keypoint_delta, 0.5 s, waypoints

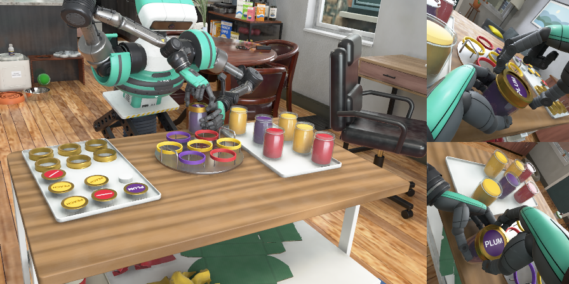R -26 475 1529, 1 100 -2, 93 -2 -37, 65, tips 16 6 125, 23 87 126, 6 86 125, -10 43 56, -22 42 51. L -25 526 1531, -85 24 -48, -49 1 87, 59, tips 15 -11 124, 21 -85 126, 4 -86 125, -12 -85 122, -28 -81 109. Base. Camera 580, 2 37 93, 100 -6 0

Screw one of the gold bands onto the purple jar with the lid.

R503500500573500539423500461t501516500i499492500m500492499r500499500l500500500 L501500500506500488492500512t500459489i499523497m500514498r500506500l500500500 B500500500
